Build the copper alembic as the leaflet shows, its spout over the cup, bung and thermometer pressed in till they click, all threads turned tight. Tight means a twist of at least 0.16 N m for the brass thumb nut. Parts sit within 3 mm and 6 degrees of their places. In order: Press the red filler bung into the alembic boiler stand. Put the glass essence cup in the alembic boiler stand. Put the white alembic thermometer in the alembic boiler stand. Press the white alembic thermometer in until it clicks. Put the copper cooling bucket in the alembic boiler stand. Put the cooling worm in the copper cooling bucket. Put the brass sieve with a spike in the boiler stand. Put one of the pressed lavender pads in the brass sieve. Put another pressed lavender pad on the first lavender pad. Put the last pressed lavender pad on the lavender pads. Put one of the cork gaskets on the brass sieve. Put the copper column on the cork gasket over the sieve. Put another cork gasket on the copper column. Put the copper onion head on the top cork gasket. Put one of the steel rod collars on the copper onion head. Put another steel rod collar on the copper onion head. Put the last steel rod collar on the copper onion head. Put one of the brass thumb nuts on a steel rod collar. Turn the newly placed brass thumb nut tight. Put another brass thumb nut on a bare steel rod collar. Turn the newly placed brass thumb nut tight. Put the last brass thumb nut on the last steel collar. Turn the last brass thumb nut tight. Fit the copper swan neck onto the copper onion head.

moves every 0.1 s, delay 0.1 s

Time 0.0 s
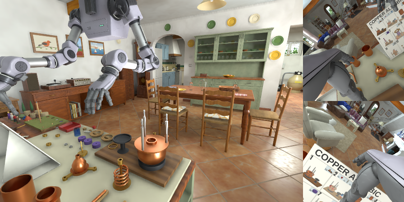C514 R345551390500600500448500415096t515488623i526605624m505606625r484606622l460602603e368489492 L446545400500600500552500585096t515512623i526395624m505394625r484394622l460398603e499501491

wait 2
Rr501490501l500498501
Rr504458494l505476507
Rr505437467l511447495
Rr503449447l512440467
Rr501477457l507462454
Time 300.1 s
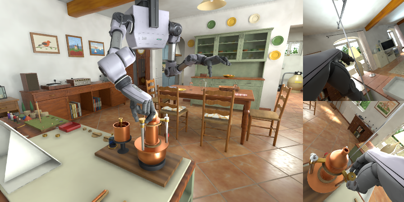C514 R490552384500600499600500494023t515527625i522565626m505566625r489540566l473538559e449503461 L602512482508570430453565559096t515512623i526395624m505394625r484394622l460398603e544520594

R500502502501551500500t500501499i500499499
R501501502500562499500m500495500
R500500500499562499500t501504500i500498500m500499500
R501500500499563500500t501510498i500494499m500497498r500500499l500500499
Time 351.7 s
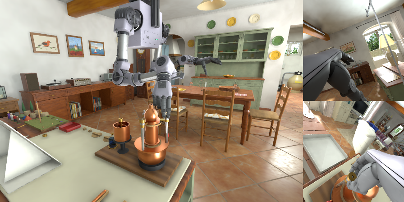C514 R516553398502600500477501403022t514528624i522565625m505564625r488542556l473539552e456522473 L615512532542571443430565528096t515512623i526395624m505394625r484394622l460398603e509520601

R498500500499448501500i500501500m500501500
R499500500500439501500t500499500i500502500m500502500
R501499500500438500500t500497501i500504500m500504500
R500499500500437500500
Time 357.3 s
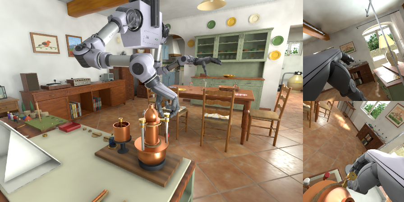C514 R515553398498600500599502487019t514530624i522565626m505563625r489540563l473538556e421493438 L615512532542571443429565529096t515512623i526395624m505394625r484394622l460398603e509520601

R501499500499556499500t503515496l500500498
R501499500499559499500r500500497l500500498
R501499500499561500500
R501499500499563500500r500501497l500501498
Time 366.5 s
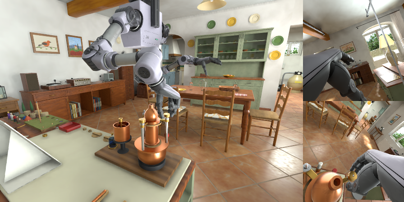C514 R515554398500600499563501578026t515526624i522568626m505567625r489540566l473537560e443498430 L615512532542571443430565528096t515512623i526395624m505394625r484394622l460398603e509520601

R501499501501497500500t500504500i499494500m500495500
R499500500500539501500t500499500i500497500m500495500
R498500500500559501500i500500499m500495500
R500500500500561500500t501504499i500495499m500497499
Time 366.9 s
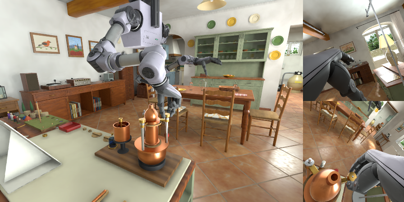C514 R515553398499600499577501564023t515527624i522565626m505564626r489540566l473537560e440497430 L615512532542571443429565529096t515512623i526395624m505394625r484394622l460398603e509520601

R500500500500559499500t501511497i499492498m500495497r500501498l500501498
R500500501500555498500t501518496i499490498m500492496r500500497l500500497
R501500501500554498500t502517495i499489497m500491496r500500497
R501500501499556499500r500500497l500500498
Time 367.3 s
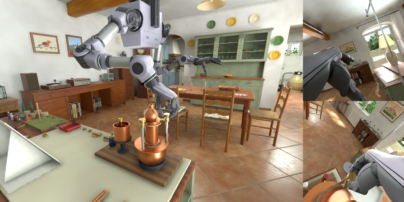C514 R515554398499600501598501479019t514529624i522564626m505563625r489540563l473537557e421495440 L615512532542571443429565529096t515512623i526395624m505394625r484394622l460398603e509520601

R501500500499559500500r500500497l500500498
R501500500499562500500m500492497r500500497l500500498
R501499499499563500500r500500497l500500498
R501499499499563500500t503515496i499491497m500493497l500500498
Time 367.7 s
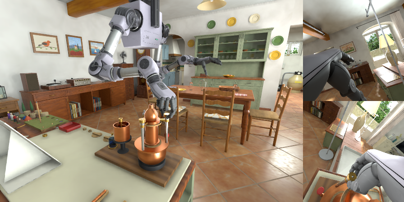C514 R516554398500600501548501412019t514529624i522563626m505562625r489540560l473537555e435515463 L615512532542571443430565529096t515512623i526395624m505394625r484394622l460398603e509520601

R501500499499563501500t501507499i500496499m500497499r500501500l500500499
R501500500499561501500t500501500i500501500m500501500r500500502l500500501
R501499500499526501500t500500499
R501499500499480501500t501500500i500502500m500501500
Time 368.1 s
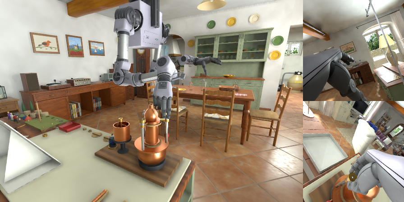C514 R516553398501600500479501402022t513527624i522564626m505564626r489540560l473537555e459522473 L615512532542571443430565528096t515512623i526395624m505394625r484394622l460398603e509520601

R498500500500449501500t501499500m500500499
R499500500500440500500t500499500i500502500m500501499
R500499500500438500500t500497500i500504500m500504500
R500499501500438499500m500503500
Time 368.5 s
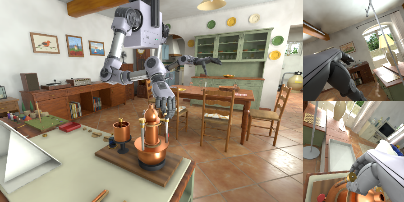C514 R516554398499600500554501416026t514525624i522567626m505566625r489540561l473538555e434514463 L615512532542571443429565529096t515512623i526395624m505394625r484394622l460398603e509520601

R500499501501439499500m500503500l500500501
R500499500501441499500t501500500i500502500m500502500r500500503l500500503
R500499500501443499500t501501500i500501500r500500504l500500503
R500499499501446499500r500500504l500500503
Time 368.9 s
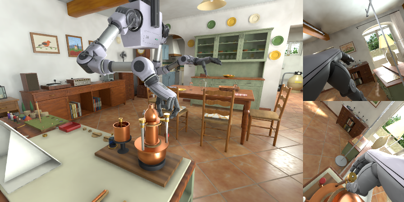C514 R516554398499600499597501476031t514523624i522570626m505569625r489540562l473537557e422499445 L615512532542571443429565529096t515512623i526395624m505394625r484394622l460398603e509520601

R500499499501446500500
R500498499501442500500
R501498501501439500500t500502500i500497500m500498500r500500501
R501499501502438499500t500505500i499494500m500495500
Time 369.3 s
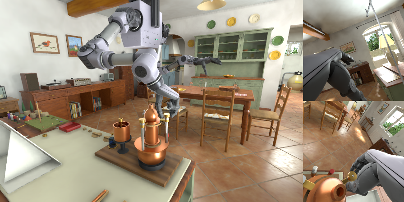C514 R515554398499600498579502561029t515525624i522569626m505569625r489540565l473538559e435495431 L615512532542571443430565528096t515512623i526395624m505394625r484394622l460398603e509520601

R502499501502444500500
R501498501501466501500t500504500i499494500m500495500
R500499501501487501500t500499500i500499499m500495500
R499500500i500499499m500495500
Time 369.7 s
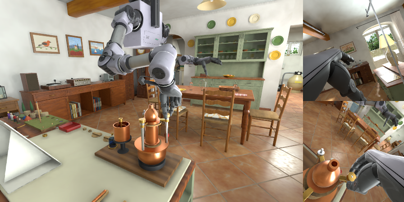C514 R516553398501600499538500592022t515527625i522565626m505563625r489540566l473538559e452501431 L615512532542571443430565528096t515512623i526395624m505394625r484394622l460398603e509520601

Rt501506499i500495499m500499499
R499500499500508501500t501513497i499492499m500497498r500500498l500500498
R498500499500530501500t501515496i499491498m500496497r500500497
R498500499500551501500m500495498l500500497
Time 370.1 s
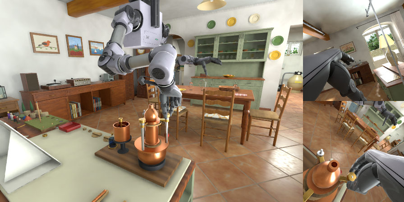C514 R516553398500600500554500584020t514529624i522564626m505563625r489540564l473538558e447500430 L615512532542571443430565529096t515512623i526395624m505394625r484394622l460398603e509520601

R498500499500560501500t503514496i499490497m500494497r500500497
R498500499500561500500t504515496i499489497m500492497r500500497l500500498
R498500500500558499500t504516496i499488497m500491497l500500498
R499499501499556499500i499487496m500492497r500500497l500500498
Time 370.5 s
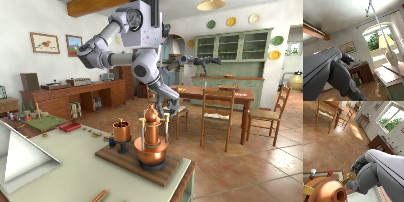C514 R515554398498600501599502517019t515530624i522565626m505563625r489540561l473538555e425491433 L615512532542571443430565529096t515512623i526395624m505394625r484394622l460398603e509520601

R500500501499556499500l500501498
R500500501499556499500r500501497l500501498
R500500500499558499500
R500500500499560500500
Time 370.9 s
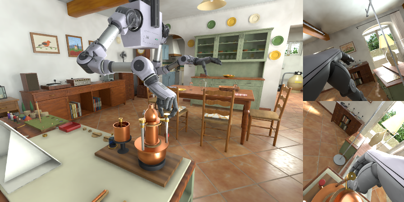C514 R515554398500600501580501440019t515529624i522564626m505562625r488541558l473538553e424504451 L615512532542571443429565529096t515512623i526395624m505394625r484394622l460398603e509520601

R500499500499562500500t502516495r500501499l500501499
R500500500499562500500t502515496i499489497m500495498r500501499
R501500500499563501500t501507498i500495499m500498499
R501499499500562501500t500501500i500501500m500501500r500499501l500499501
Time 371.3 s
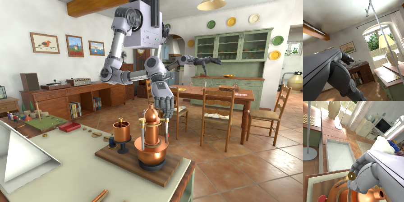C514 R515554398501600501505501400019t515528625i522564626m505561624r488542556l472539552e449520471 L615512532542571443430565529096t515512623i526395624m505394625r484394622l460398603e509520601

R501499500500527501500t501500500r500499501
R500499500499480501500t501500500i500502500m500501500
R498500500499449501500i500502500
R499500500500440500500t500499500i500502500m500502500
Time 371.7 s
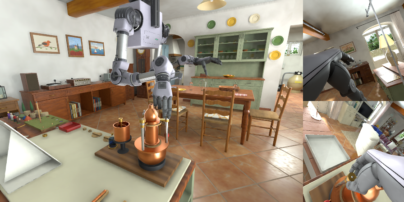C514 R515553398500600500503500400023t515526625i522566626m505563625r488541557l473538553e453521472 L615512532542571443430565529096t515512623i526395624m505394625r484394622l460398603e509520601

R501499500500438500500t500496499i500505500m500505500r500500501l500500501
R500499500500438499500m500505500r500499505l500499504
R500499501501439499500t500499500i500502500r500499506l500499505
R500499500501442499500r500499506l500500504
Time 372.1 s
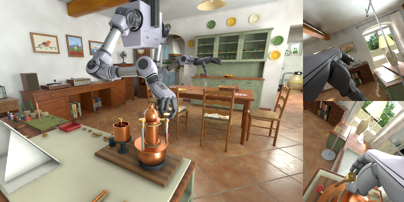C514 R515554398499600500585501448031t515523624i523570626m505568625r489540562l473537556e423503449 L615512532542571443429565529096t515512623i526395624m505394625r484394622l460398603e509520601

R501499500501445499500r500500504l500500503
R500500499501446499500m500501501
R500499499501445499500
R500498499501442500500r500500501
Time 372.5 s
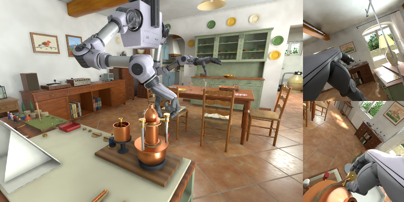C514 R515554398499600499597501523030t515524625i523570626m505569626r489540565l473537559e425491433 L615512532542571443430565529096t515512623i526395624m505394625r484394622l460398603e509520601

R501498500501439500500t500503500i500495500m500497500
R501499501502438500500t500506500i500497500m500494500
R501499501502451500500
R501499501501496500500t500505499i500499499m500500499
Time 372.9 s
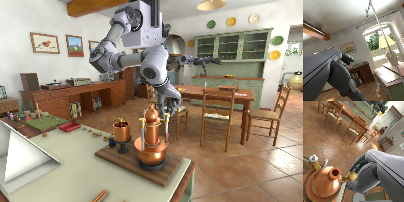C514 R515554398500600500556500583024t515528625i522568626m505566626r489540566l473537559e443498430 L615512532542571443430565528096t515512623i526395624m505394625r484394622l460398603e509520601

R499500500500539501500t500502499i500496499m500498499
R497500501500559501500t500508497i499493498m500495498r500500499l500500499
R500500501501560500500t502513496i499490498m500490497r500500497l500500497
R501500500500559499500t502515495i499489497m500488496
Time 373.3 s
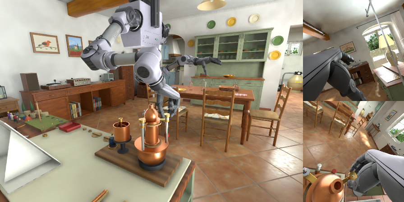C514 R515554398498600500593502536020t515531624i522566625m505565625r489540565l473537558e428492432 L615512532542571443429565529096t515512623i526395624m505394625r484394622l460398603e509520601

R501499499500556499500r500500497
R501499500499555499500t501515496m500491497r500500497l500500498
R501499499499556499500l500500498
R500499499499558499500r500500497l500500498
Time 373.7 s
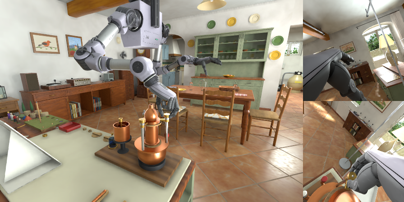C514 R515554398499600501595501468019t515530624i522565625m505564625r489540562l473537555e421495440 L615512532542571443429565529096t515512623i526395624m505394625r484394622l460398603e509520601

R500499498499560500500i499492498l500501498
R500499498499562500500r500501497l500501498
R500499498498562501500t501515496m500493497
R499500498499561501500t501507498i500497499m500497499r500500499
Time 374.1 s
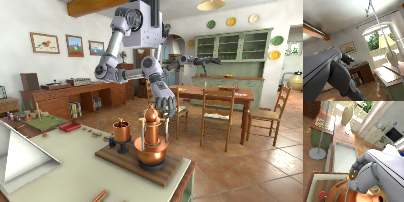C514 R515554398502600501526501403019t515530624i522564625m505563625r488541558l473538553e442518468 L615512533542571443430565529096t515512623i526395624m505394625r484394622l460398603e509520601

R499500498499561502500t500501500i500501500m500501500r500499502l500499501
R499499498499544502500t500499500
R500499499499520501500i500501500m500502500
Ri500501500
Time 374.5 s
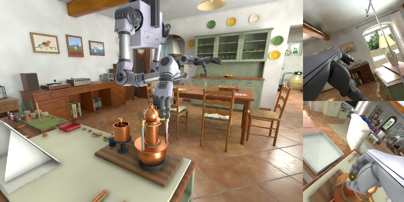C514 R515553398501600500466500406023t514527625i522566625m505565625r489540560l473537554e462522473 L615512532542571443430565529096t515512623i526395624m505394625r484394622l460398603e509520601

Rt501500499i500502500m500503500
Rt501498499i500504500m500504500
Ri500503500
R500500499500494501500t501498500
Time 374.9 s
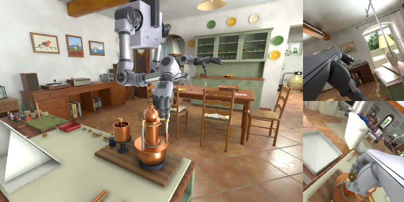C514 R515553398501600500465500406028t515525624i522568625m505568625r489540560l473537554e462522473 L615512532542571443430565529096t515512623i526395624m505394625r484394622l460398603e509520601

R501500500500473501500t500499500
R501500500500451501500t500500501
R500500500500440501500r500500502l500500502
R500499500500436500500r500500504l500500504
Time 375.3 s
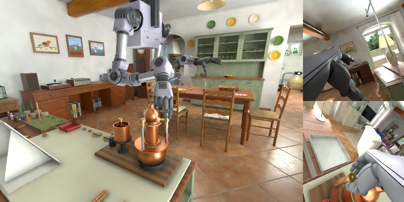C514 R516554398499600500521500402030t516524625i522569625m505569625r489540560l473537554e446519470 L615512532542571443429565529096t515512623i526395624m505394625r484394622l460398603e509520601

R500499501500436499500r500500505l500500504
R500499501500438499500l500500503
R500499501501440499500r500500502l500500502
R500499500501444499500r500500501
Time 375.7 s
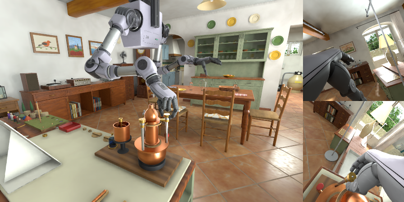C514 R516554398498600499590501456030t516525625i522569625m505569625r489540565l473537558e423502448 L615512532542571443429565529096t515512623i526395624m505394625r484394622l460398603e509520601

R499499499501446499500
R500499499501446499500
R500498499501443499500
R501498500502441499500t499502500i500499500
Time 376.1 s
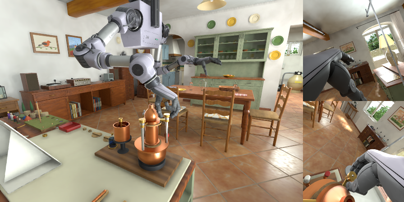C514 R515554398499600498595501531030t516525625i522569625m505569625r489540566l473537559e427492432 L615512532542571443430565529096t515512623i526395624m505394625r484394622l460398603e509520601

R501498501502438500500t499505500i500496500m500496500
R502499501501437500500t500506500i500495500m500495500
R501499501501468500500t500506500i499495500m500495500
R501499500501516500500t500501500i500499500m500495500
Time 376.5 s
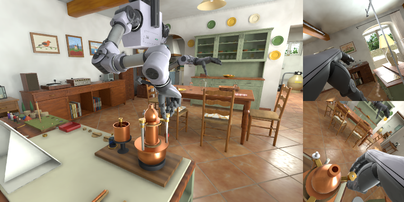C514 R516554398501600499549500587023t515528625i522566626m505565625r489540566l473537559e445499430 L615512532542571443430565528096t515512623i526395624m505394625r484394622l460398603e509520601

R498500500500550501500m500495500
R499500501500561500500t501504499i500498499m500499500
R500500500500559499500t501510498i499493499m500496498
R500500500500557499500t502516496i499491498m500493497r500500497l500500498
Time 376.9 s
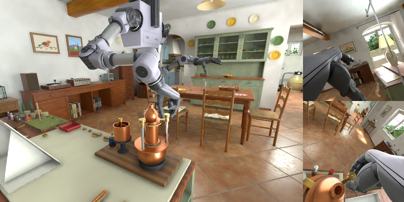C514 R515554398499600499596501529021t514529625i522566626m505564626r489540566l473537559e426492432 L615512532542571443429565529096t515512623i526395624m505394625r484394622l460398603e509520601

R501500501500555499500t502520494i499489497m500490496
R502500502500555498500t503519494i499489497r500500497l500500497
R502499501499557499500m500492496r500500497
R502499500499560499500t506519494l500500498
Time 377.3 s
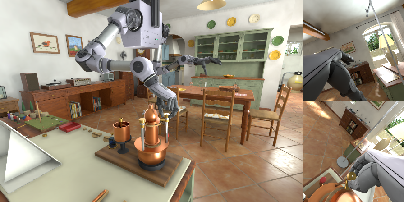C514 R515554398499600500592501461018t512530625i522565626m505562625r489540562l473537556e421497442 L615512532542571443429565529096t515512623i526395624m505394625r484394622l460398603e509520601

R502499499499561500500r500500497l500500498
R502499499499563500500
R502499499499563500500t506514496i499494498m500495498
R502499500499564500500t503504499i500498499m500499500r500500501l500500501
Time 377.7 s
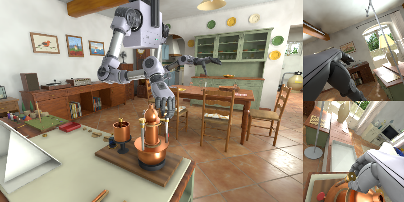C514 R515554398500600501530501405018t510530624i522564626m505561624r489540559l473537554e438516465 L615512532542571443429565529096t515512623i526395624m505394625r484394622l460398603e509520601

R503499500499551501500t502500500i500501500m500502501
R504499500499509501500t502499500
R502499500499465501500t502500500i500501500m500501500
R498500500500443501500t501500500i500502500m500500499
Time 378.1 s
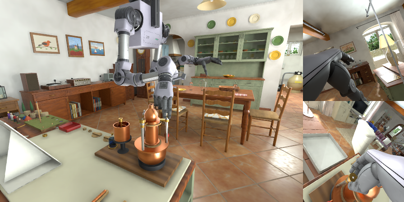C514 R516554398499600500501500400023t511527625i522565625m505564625r489540560l473537555e452521472 L615512532542571443430565529096t515512623i526395624m505394625r484394622l460398603e509520601

R499500500500438500500t500498500i500504500m500503499
R501499500500438499500t501495500i500505500m500506500r500500502l500500502
R500499501500439499500t503496499i500503500r500500504l500500503
R500499500501440499500t503499500m500502501r500500504l500500503
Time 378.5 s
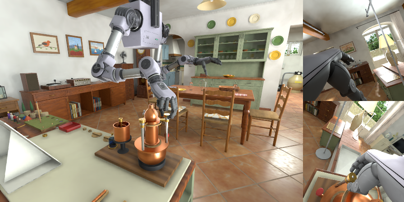C514 R516554398499600499578500437031t512523625i523570625m505569625r489540562l473537557e426507455 L615512532542571443429565529096t515512623i526395624m505394625r484394622l460398603e509520601

R500499500501442499500t502501500r500500503l500500502
R499499499501445499500r500500502
R499499499501446500500t501501500l500500501
R500499499501443500500
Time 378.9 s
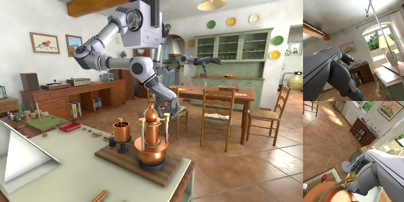C514 R515554398499600498599501513030t515524625i523570625m505569625r489540565l473537559e423492435 L615512532542571443429565529096t515512623i526395624m505394625r484394622l460398603e509520601

R501498499502441500500t501501500i500499500m500499500
R501498500502438499500t500505500i500496500m500496500
R501498500501438500500t500506500i500495500m500495500
R501499501501453500500t500505500i499495500m500495500
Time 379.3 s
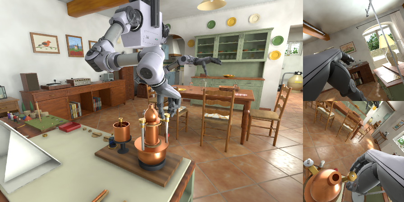C514 R515554398501600499556501583024t515528625i522567626m505566626r489540566l473537559e445499430 L615512532542571443430565528096t515512623i526395624m505394625r484394622l460398603e509520601

R502499501501477501500t500505500i500499500m500499500
R500499500501493501500t500505498i500498499m500498499
Rt500511497i500495499m500496498r500501498l500501498
Rt500513496i499493498m500494497r500500497l500500497
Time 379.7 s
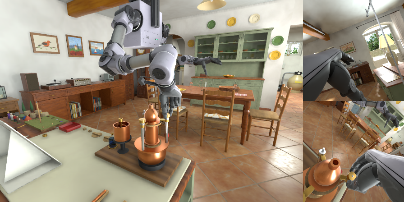C514 R516554398501600500537500593021t516529624i522566625m505564625r489540565l473538559e453501431 L615512532542571443430565529096t515512623i526395624m505394625r484394622l460398603e509520601

R499500501500515501500r500500497
R498500501500539501500r500500497l500500498
R498500501501557501500m500495499r500500497l500500498
R499499500501561500500t504514496i500494498m500493498r500500497l500500498
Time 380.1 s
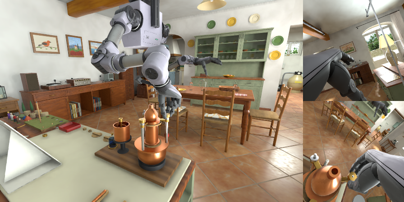C514 R515554398499600500575501566019t511530624i522564625m505565625r489540561l473538556e438496431 L615512532542571443429565529096t515512623i526395624m505394625r484394622l460398603e509520601

R500500499500560499500t507515496i499493499m500490497r500501497l500500498
R500500501500557499500t508517495i499491498m500490496r500501497l500501498
R500499501499556499500t507516495l500501498
R500500501499555499500r500501498l500501498
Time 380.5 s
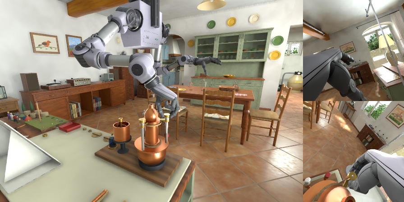C514 R515554398499600501599501490018t511531624i522565626m505563625r488541557l473538553e421493437 L615512532542571443429565529096t515512623i526395624m505394625r484394622l460398603e509520601

R501500502499557499500t508516495m500492497l500501498
R500500499499559500500
R500500499499561500500
R501500500499563500500
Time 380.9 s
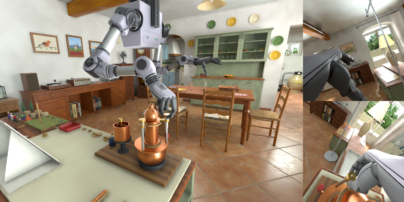C514 R515554398501600501568501427019t513530624i522565626m505563625r488542556l472539551e425506453 L615512532542571443429565529096t515512623i526395624m505394625r484394622l460398603e509520601

R502500501499563500500t505512497i499493498m500496498r500501500l500501500
R502500501499564501500t502503499i500498499m500501500r500501500l500501500
R504499501499551501500t502499500i500501500m500504501r500499500l500499500
R505499500499508501500t503498500i500501500m500504501r500499500l500499500
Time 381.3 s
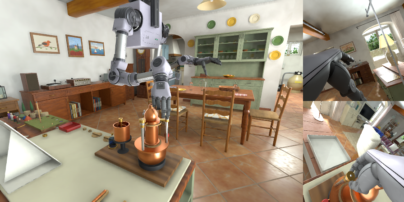C514 R515554398501600500488500401018t510530624i522565625m505561624r488543556l472540551e451521472 L615512532542571443429565529096t515512623i526395624m505394625r484394622l460398603e509520601

R502500499500466501500t503499500i500501500m500503501
R498500500500444501500i500502500m500501500
R499499500500438500500t500498500i500504500m500504500
R500499500500437499500t500497500m500504500
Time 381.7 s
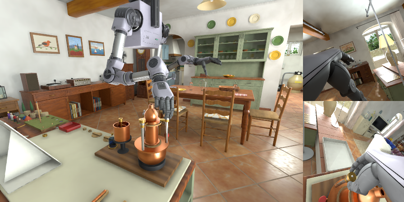C514 R515554398500600500544500410025t513527624i522568626m505566625r488542556l472539551e437516465 L615512532542571443429565529096t515512623i526395624m505394625r484394622l460398603e509520601

R500499500500438499500
R499499501501440499500t501499500r500499503l500499503
R500499500501444499500m500501500r500499505l500499505
R499500499501446500500t502500500r500499507l500499505
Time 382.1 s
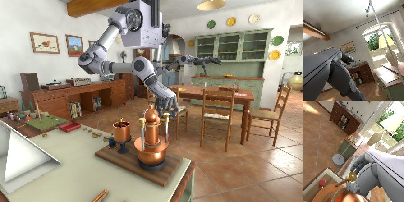C514 R515554399499600500596501473030t513525624i523570626m505569625r488541559l473538554e420496442 L615512532542571443429565529096t515512623i526395624m505394625r484394622l460398603e509520601

R500500499501445500500i500499500r500499506l500499505
R500499499501444500500t501499501
R500499500501440499500t500498501r500500503l500500503
R501498500501438499500t500503500i500496500m500497500
